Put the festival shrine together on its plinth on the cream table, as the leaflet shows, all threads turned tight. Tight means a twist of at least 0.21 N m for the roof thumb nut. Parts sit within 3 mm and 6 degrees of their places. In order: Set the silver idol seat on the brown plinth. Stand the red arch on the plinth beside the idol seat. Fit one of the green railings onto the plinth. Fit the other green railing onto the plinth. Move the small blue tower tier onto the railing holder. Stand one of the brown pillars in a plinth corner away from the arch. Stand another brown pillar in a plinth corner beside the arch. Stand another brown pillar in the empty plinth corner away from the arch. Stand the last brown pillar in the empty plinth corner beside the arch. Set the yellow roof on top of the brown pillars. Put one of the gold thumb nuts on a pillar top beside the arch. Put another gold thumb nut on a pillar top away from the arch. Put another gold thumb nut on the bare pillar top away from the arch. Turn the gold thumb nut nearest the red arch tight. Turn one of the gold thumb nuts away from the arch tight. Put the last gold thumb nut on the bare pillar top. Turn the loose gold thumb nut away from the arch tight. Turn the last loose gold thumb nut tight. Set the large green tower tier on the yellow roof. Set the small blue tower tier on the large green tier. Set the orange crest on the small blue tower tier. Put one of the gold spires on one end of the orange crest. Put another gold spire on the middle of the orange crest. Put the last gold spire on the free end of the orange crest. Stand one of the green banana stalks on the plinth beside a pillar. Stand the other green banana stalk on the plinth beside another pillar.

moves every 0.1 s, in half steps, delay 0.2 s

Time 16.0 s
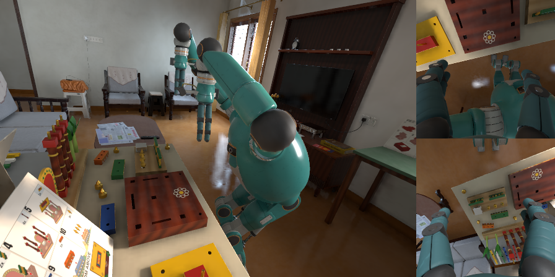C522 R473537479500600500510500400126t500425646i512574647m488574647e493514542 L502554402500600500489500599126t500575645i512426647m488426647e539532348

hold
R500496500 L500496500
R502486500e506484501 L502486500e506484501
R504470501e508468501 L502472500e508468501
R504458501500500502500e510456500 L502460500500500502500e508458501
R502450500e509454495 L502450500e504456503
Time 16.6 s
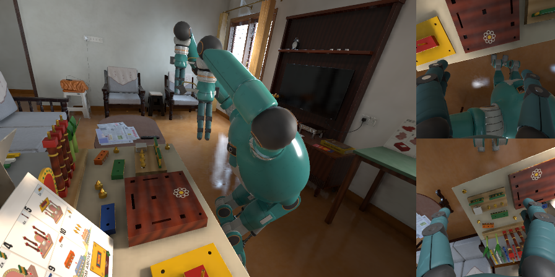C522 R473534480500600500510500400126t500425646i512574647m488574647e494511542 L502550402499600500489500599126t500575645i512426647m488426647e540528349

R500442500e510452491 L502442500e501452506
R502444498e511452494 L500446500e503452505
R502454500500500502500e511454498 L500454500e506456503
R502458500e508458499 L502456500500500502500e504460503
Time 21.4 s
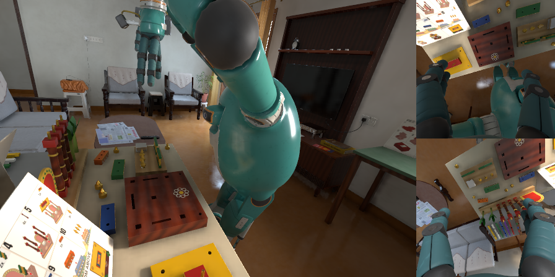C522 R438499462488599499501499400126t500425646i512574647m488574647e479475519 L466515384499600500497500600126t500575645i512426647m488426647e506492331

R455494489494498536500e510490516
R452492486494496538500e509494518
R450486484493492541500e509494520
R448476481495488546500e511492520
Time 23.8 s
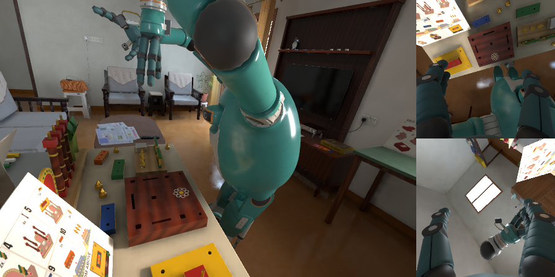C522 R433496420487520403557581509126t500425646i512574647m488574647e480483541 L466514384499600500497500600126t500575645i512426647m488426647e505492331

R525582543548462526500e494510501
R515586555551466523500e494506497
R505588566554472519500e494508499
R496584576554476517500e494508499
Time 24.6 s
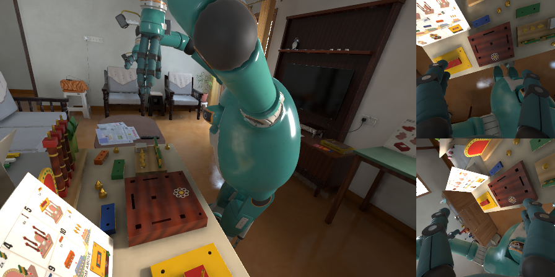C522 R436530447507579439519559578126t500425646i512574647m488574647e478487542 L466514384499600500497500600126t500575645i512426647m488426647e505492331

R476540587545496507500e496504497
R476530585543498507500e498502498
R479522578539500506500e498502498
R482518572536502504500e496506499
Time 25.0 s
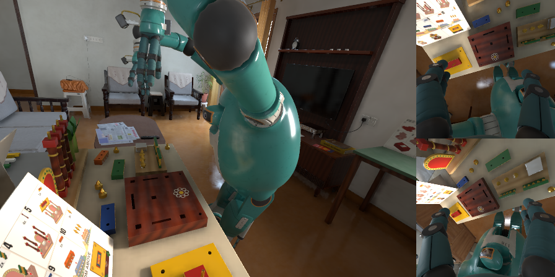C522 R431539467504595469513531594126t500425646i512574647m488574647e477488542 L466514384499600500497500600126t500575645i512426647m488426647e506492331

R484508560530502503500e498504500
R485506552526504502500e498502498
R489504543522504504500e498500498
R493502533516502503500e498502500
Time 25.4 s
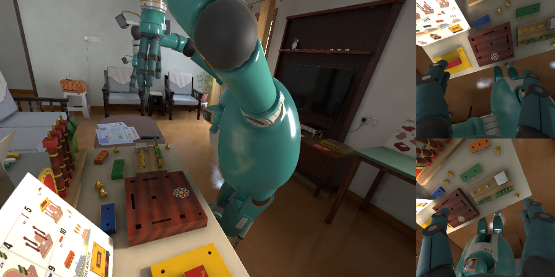C522 R427542483501600493515507599126t500425646i512574647m488574647e476490542 L466514384499600500497500600126t500575645i512426647m488426647e505492331

R496502524512500500500
R498498512506500501500
hold
R500500500
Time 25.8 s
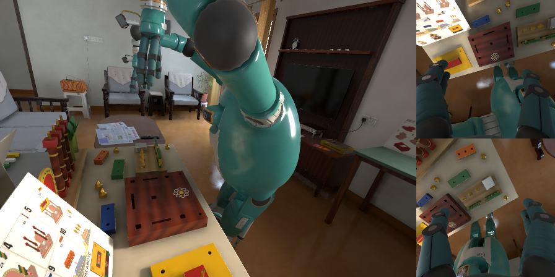C522 R426542487500600500516500599126t500425646i512574647m488574647e476490542 L466515384499600500497500600126t500575645i512426647m488426647e505492331

hold
hold
R500532502500498500500t500505500i500495500m500495500 L490516474500488500500e520498487
R499564504500494500500t500512500i500488500m500488500 L478532446500476500500e538504478
R501590504500486500500 L468542426500470500500
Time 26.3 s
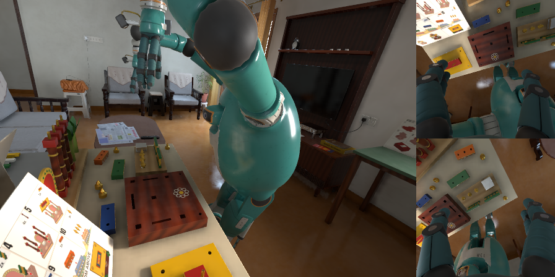C522 R426545488500600500515500599126t500426646i512573647m488573647e476490542 L465516382500600500493500600126t500575645i512426647m488426647e507492330

R501606506500482498500t500510499i500489499m500489499 L463550415500464500500
R499606508500476500500t500507500i500489500m500489500 L462550409500462500500
R501608508500472500500t500506500i500490500m500490500 L462552409500462500500
R503612507500470500500t500506500i500495500m500495500 L462554409500460502500
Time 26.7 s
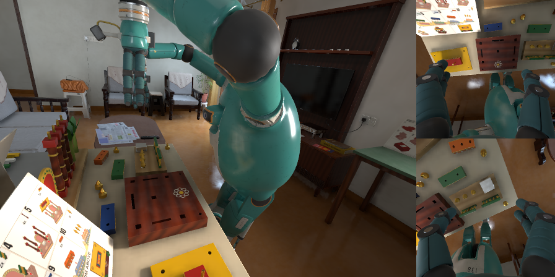C522 R426566489500600500502500600101t500440645i512558647m488558647e473500546 L458526364500600500468500595126t500575645i512426647m488426647e514497324

R501610506500468500500t500506500i500497500m500497500e487546504 L462552409498460502500
R499608506500470500500t500499500i500497500m500497500 L462552409498462500500
R501608506500476500500t500507501i500490500m500490500 L462552411500462500500
R501606506500482502500t500503500i500499500m500499500 L462552411500462500500
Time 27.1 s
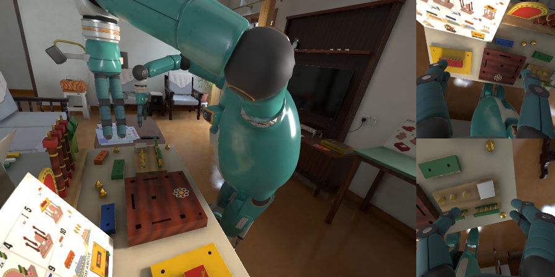C522 R426590490501600500479500598090t500445646i512552647m488552647e470511546 L450537344500600500442500582126t500575645i512426647m488426647e517501321

R501598506500486502500t500509500i500495500m500495500 L464550413498462502500e492510499
R501576504500492500500t500500499i500504500m500504500 L470542426498468502500e489506502
R500552502500496500500 L476530445498476502500
R500526500 L486518471
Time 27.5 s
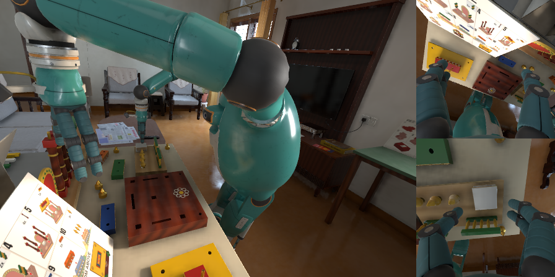C522 R426610491501600501469500595079t500451646i512547647m488547647e468522545 L442548326501600500422500563126t500575645i512426647m488426647e515504321

R500510500 L496506489500496500500
R500502500t500499500
hold
hold
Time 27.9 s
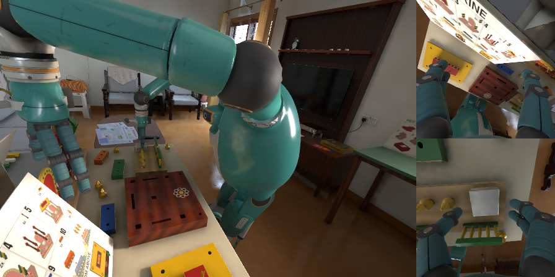C522 R426614491500600501468500595085t500448645i512550647m488550647e467524545 L441550322500600500419500558126t500575645i512426647m488426647e514505321

hold
hold
R494508497t500506500i500495500m500495500
R491518494498500500500
R492522497
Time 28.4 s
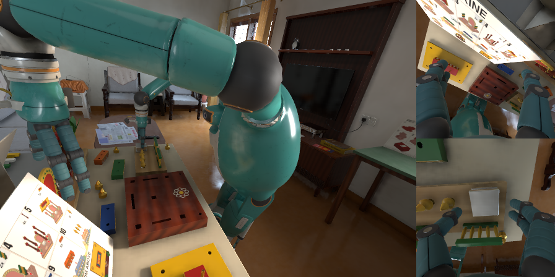C522 R426615491500600500468500595081t500450646i512549647m488549647e467524544 L441550322500600500419500559126t500575645i512426647m488426647e514505321

R496520499i500495500m500495500
R500512500i500495500m500495500
Rt500501500i500495500m500495500
Rt500503500i500495500m500495500
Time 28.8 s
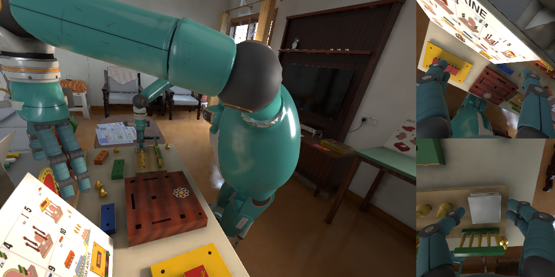C522 R425619491501600500468500595073t500454645i512544647m488544647e466527543 L441550322500600500419500559126t500575645i512426647m488426647e514505321

R500500500i500495500m500495500
Rt500505500i500495500m500495500
Rt500505500i500495500m500495500
Rt500505500i500495500m500495500
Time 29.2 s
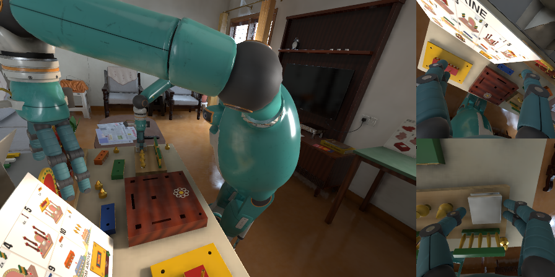C522 R425619491500600500468500595065t500457645i512538647m488538647e466527543 L441550322500600500419500559126t500575645i512426647m488426647e514505321

Rt500505500i500495500m500495500
Rt500505500i500495500m500495500
Rt500505500i500499500m500499500
Rt500501500
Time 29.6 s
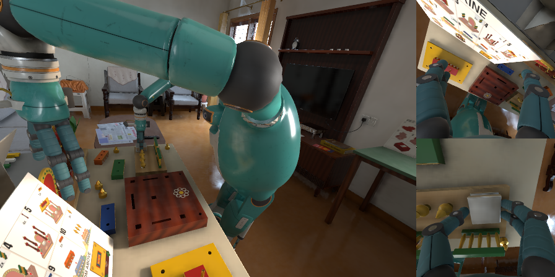C522 R425619491500600500468500595054t500462646i512534647m488534647e467527543 L441550322500600500419500559126t500575645i512426647m488426647e514505321

Rt500506499i500495499m500495499
Rt500511498i500490498m500489498
Rt500516497i500486497m500486497
hold
Rt500516496i500486497m500486497
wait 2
R500478500
R500454498
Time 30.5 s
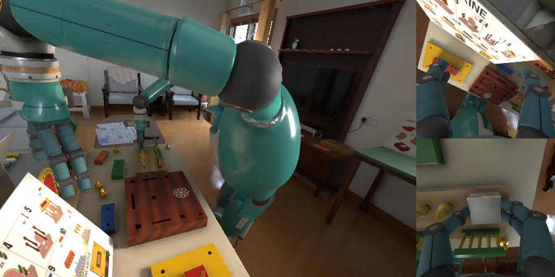C522 R425619491500600500468500595051t500465645i512532646m488533646e467527543 L441550322500600500419500559126t500575645i512426647m488426647e514505321

R504428490e506454503
R509416479
R518420454500498500500
R530442428
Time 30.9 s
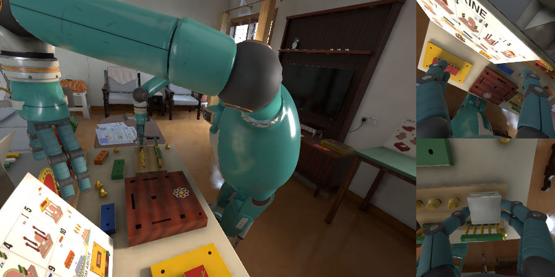C522 R426605489500600500468500595051t500465645i512532646m488533646e468519544 L441550322500600500419500559126t500575645i512426647m488426647e514505321

R538468407500498498500 L500502500
R541486399
R541496397 L500500500
R541498397500498500500e481496420
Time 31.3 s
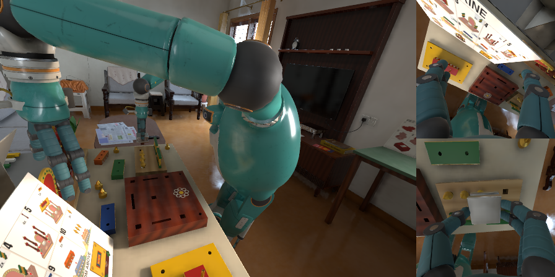C522 R435597467501600500467501594051t500465645i512532646m488533646e464515534 L441550322501600500419500559126t500575645i512426647m488426647e514505321

R541500395e486496415
R541500395500498500500e490500413
R541498395
R541500397498498500500
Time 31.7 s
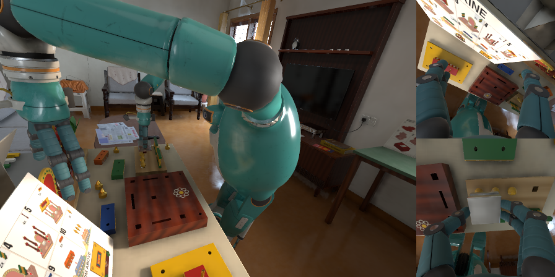C522 R442596448501600500466500594051t500465645i512532646m488533646e461514516 L441550322500600500419500559126t500575645i512426647m488426647e514504321

R541500397498496500500
R541500397
R543500398500498500500
R541500397
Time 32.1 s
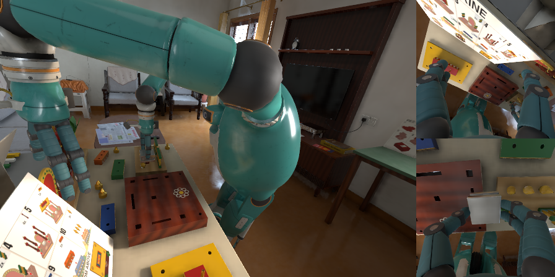C522 R453597423501600500464501593051t500465645i512532646m488533646e462517496 L441550322500600500419500559126t500575645i512426647m488426647e514505321

R541502395
R540510401
R534530416498498502500
R527548435
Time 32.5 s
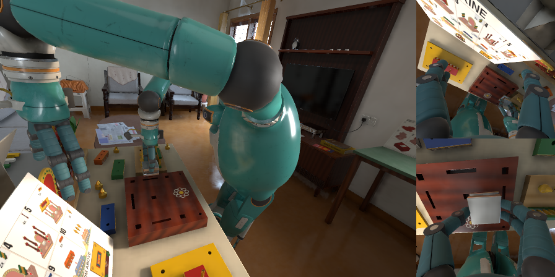C522 R460598403502600500463500593051t500465645i512532646m488533646e468521475 L441550322500600500419500559126t500575645i512426647m488426647e514505321

R514550464
R504538488
R500520500500500500500
R500506500
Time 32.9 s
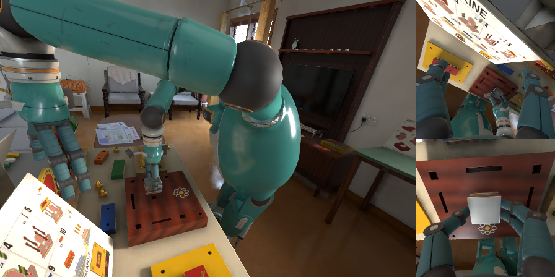C522 R464608394501600500463501593051t500465645i512532646m488532646e473528466 L441550322500600500419500559126t500575645i512426647m488426647e514505321

R500502500
hold
hold
hold
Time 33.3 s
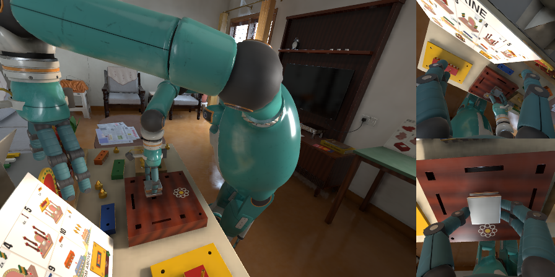C522 R464608394501600500463501593051t500465645i512532646m488532646e473529465 L441550322500600500419500559126t500575645i512426647m488426647e514505321

hold
R504504503500500502500
R505508505
R504508503
R500508502
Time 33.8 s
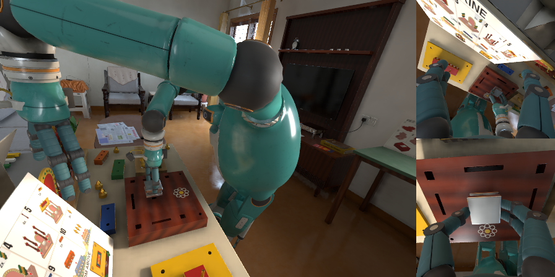C522 R465609395500600500463500593051t500465645i512532646m488532646e473529466 L441550322500600500419500559126t500575645i512426647m488426647e514505321

R500510500
R500512500
R500514500
R500518500
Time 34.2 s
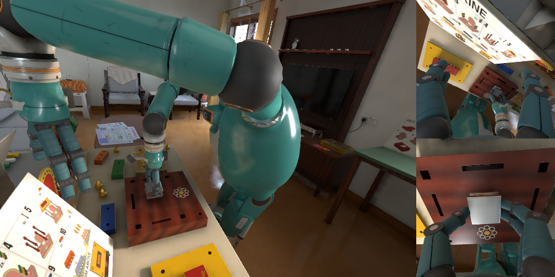C522 R465611395500600500463500593051t500465645i512532646m488532646e473530466 L441550322500600500419500559126t500575645i512426647m488426647e514505321

R500520500
R500520500
R500512500
hold
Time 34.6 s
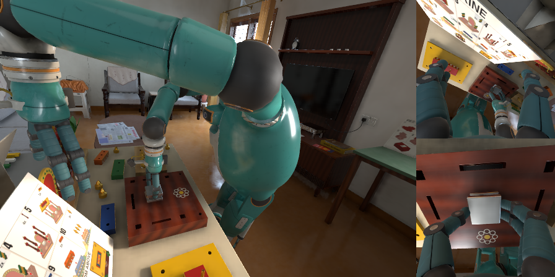C522 R465616395500600500463500593051t500465645i512532646m488532646e474533465 L441550322500600500419500559126t500575645i512426647m488426647e514505321

hold
hold
Rt500512498i500490498m500490498 L478494521500488500500t500496500i500504500m500504500
R500502500t500504500i500497500m500497500 L454488543500474500500t500488500i500512500m500512500
Rt500499500i500501500m500501500 L435484560498462500500t500488500i500512500m500512500
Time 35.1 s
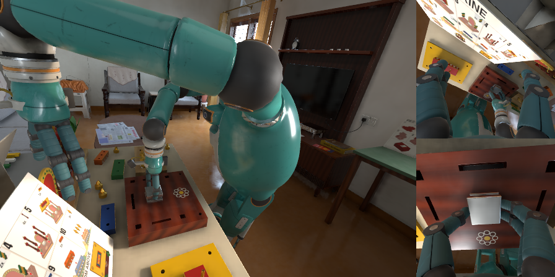C522 R465616395500600500463500593051t500465645i512533646m488533646e474533465 L438549325500600500416500553126t500573646i512428647m488428647e512505322

R500496500t500498500i500502500m500502500 L426482567498456500500t500490500i500511500m500511500
R500470502500502500500t500497500i500503500m500503500 L424480571500456502500t500493500i500511500m500511500
R498444510t500496500i500504500m500504500 L423478573500454502500t500494500i500511500m500511500
R496432540500502500500t500494500i500507500m500507500 L423478573500454502500t500494500i500511500m500511500
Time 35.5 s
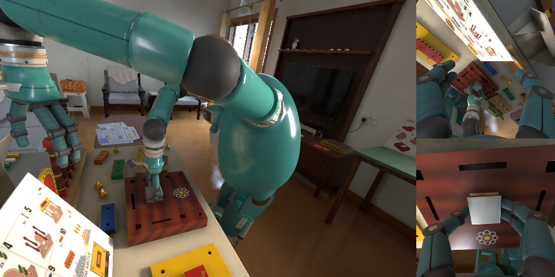C522 R465611395500600500463500593056t500462645i512535646m488535647e473531466 L422545340500600500403500524099t500560646i512443647m488443647e496504332

R495438570500504500500t500496500e462436573 L423484573500456500500t500494500i500511500m500511500
R491454590500504500500 L426494571500458500500t500493500i500511500m500511500
R490468598500504498500 L428506567498458500500t500492500i500511500m500511500
R489476602500506498500 L440534555498456502500t500491500i500512500m500512500
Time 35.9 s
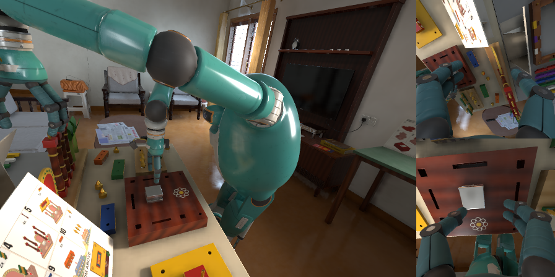C522 R463600411500600499466501594067t500457645i512541646m488541647e466519479 L406543355501600501400501491079t500552646i512456647m488456647e480503351

R491480606502508498500i500501500 L457568542500456502500t500491500i500512500m500512500
R490482608502508498500 L474594520500466502500t500491500i500512500m500512500
R489480608502508498500 L489604506500478502500t500492500i500505500m500505500
R489480608500510498500 L498602500500490500500t500489500i500505500m500505500
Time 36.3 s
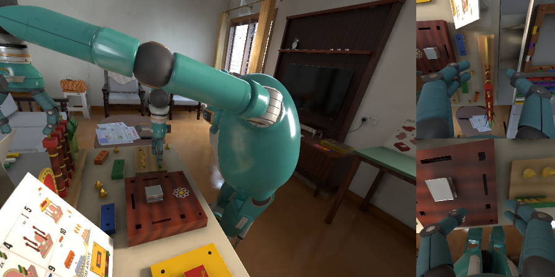C522 R461595433500600499471501596067t500457645i512542646m488541646e462512501 L398558363500600500407500464055t500542646i512470647m488470647e471510363

R490480608500510500500e512472603 L502596500t500488500
R490480610502510500500e520472601 L502578502t500498499i500504499m500504499
R489478608502508498500e526478600 L500552500t500492498i500508498m500508498
R488480610502508498500e534482603 L500528500t500498499i500501499m500501499
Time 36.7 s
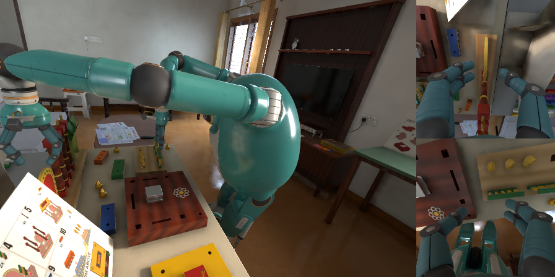C522 R459591457500600499478501598067t500457645i512542646m488541646e464507524 L398577363500600500408500461042t500533646i512474647m488474647e472519358

R490482608500506498500e540486600 L500514500t500491498i500504499m500504499
R491480606500504500500 Lt500499501i500496501m500496501
R491480606502504500500 L500502500
R491484590502504498500
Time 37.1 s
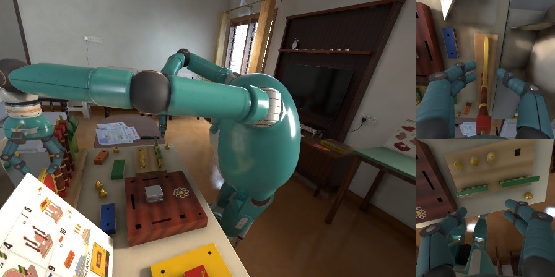C522 R457587477500600499482501598067t500457645i512542646m488541646e473503546 L397579363500600500408500461033t500526644i512476646m488476646e472521357

R493488570
R496492540
R498496514
hold
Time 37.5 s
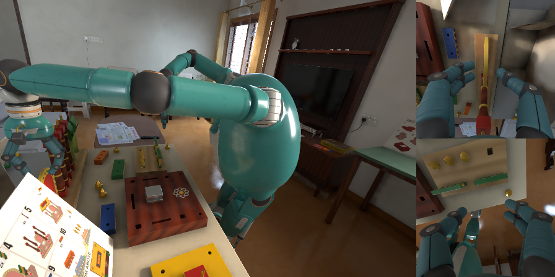C522 R455584493501600499483501599067t500457645i512542646m488541646e481503559 L398579363500600500408500461038t500529646i512473647m488473647e472521357

R500500500
Lt500497500i500502500m500502500
L500510498500498500500t500494500i500505500m500505500
L503526496500496500500
L503536496t500494500i500505500m500505500
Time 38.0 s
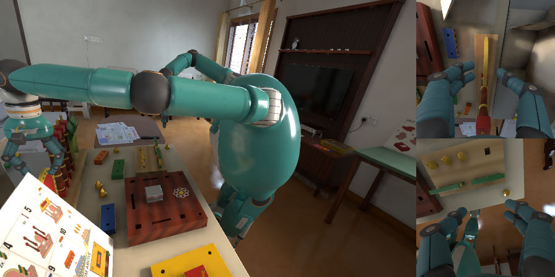C522 R455584493501600500483500599067t500457645i512542646m488541646e481503559 L398580362500600500408500461034t500526646i512475647m488475647e472521357

L500534498t500494500i500505500m500505500
L500522500t500494500i500505500m500505500
L500508500t500494500i500505500m500505500
Lt500494500i500505500m500505500
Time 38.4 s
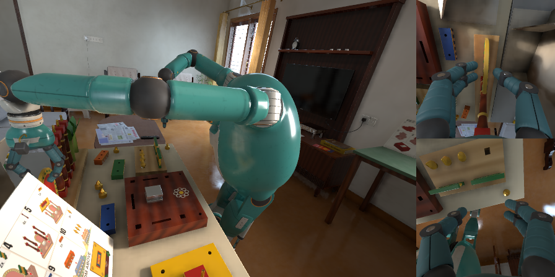C522 R455584493501600500483500599067t500457645i512542646m488541646e481503559 L398587362500600500408500460021t500519646i512481647m488481647e472525356

Lt500495500i500505500m500505500
Lt500495500i500505500m500505500
Lt500495500i500505500m500505500
Lt500495500i500505500m500505500
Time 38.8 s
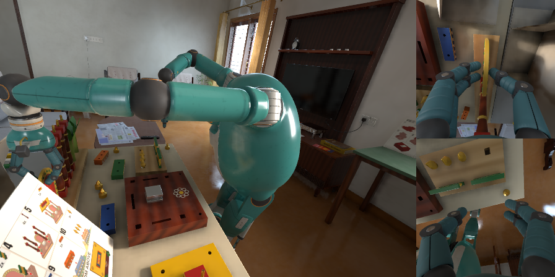C522 R455584493501600500483500599067t500457645i512542646m488541646e481503559 L398587362500600500408500460011t500513646i512485647m488485647e472525356

Lt500499500i500505500m500505500
Lt500495498i500503499m500503499
Lt500489495i500507497m500507497
Lt500483492i500510495m500510495
Lt500484492m500511495
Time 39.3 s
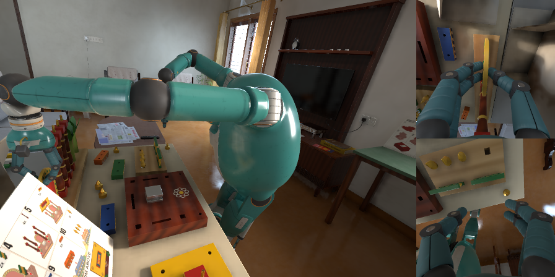C522 R455584493501600500483500599067t500457645i512542646m488541646e481503559 L398587362500600500408500460003t500509645i512489647m488489647e472525356

Lt500484492i500512495m500512495
hold
L500498500
L500484500
L502462500
L513440506
L530426513
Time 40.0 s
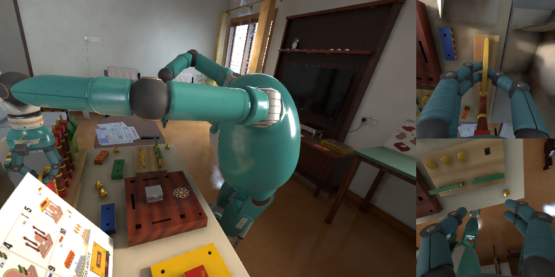C522 R455584493501600500483500599067t500457645i512542646m488541646e481503559 L398582362500600500408500460003t500509645i512489647m488489647e472523356

L555436521
L578458531e554456432
L593474536
L599482540
